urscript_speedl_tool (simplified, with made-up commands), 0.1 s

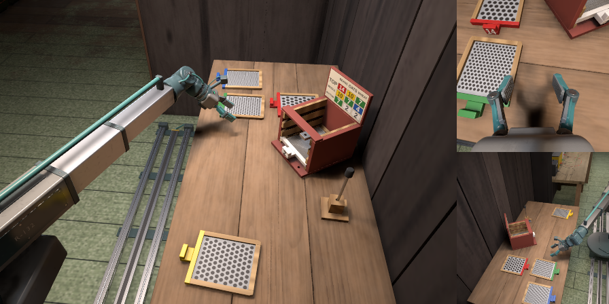R 6 796 1018, 73 68 6, 8 0 -100, 70. Base. Camera 868, 0 70 71, 100 1 0

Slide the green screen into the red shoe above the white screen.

speedl(in_tool([-0.067, -0.179, -0.071, -0.17, -0.04, 0.16]), a=5)
rq_move(70)
set_base([0.000, 0.000, 0.00])
